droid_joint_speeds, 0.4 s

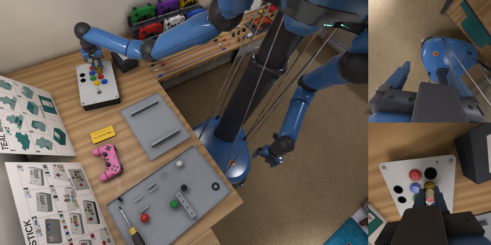R joints 79 41 56 0 -97 50, 189 -792 873, 0 0 -100, -77 64 0, 23. L joints 0 -40 120 0 -79 0, 180 216 722, 0 0 -100, 0 -100 0, 94. Torso joints 676. Base. Camera 709 -83 1734, -45 -15 -88, -45 89 8

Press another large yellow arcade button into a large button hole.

[0.00, 0.00, -0.19, 0.00, 0.18, 0.00, 0.85, 0.00, 0.00, 0.00, 0.00, 0.00, 0.00, 0.00, 0.000, 0.000, 0.000, 0.000]
